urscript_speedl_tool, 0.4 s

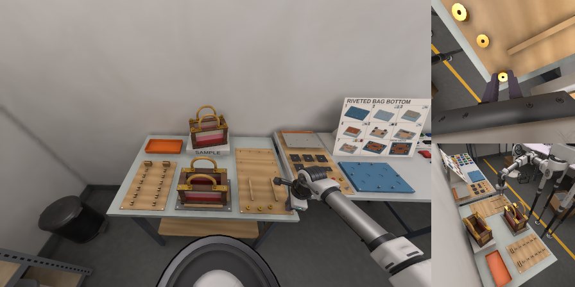R 312 643 275, 0 100 0, 27 0 96, 18. Base. Camera 666, 0 70 72, 100 0 0

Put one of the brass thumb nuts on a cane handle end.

speedl(in_tool([0.136, -0.002, -0.133, 0.00, 0.00, -0.84]), a=5)
rq_move(254)
set_base([0.000, 0.000, 0.000])
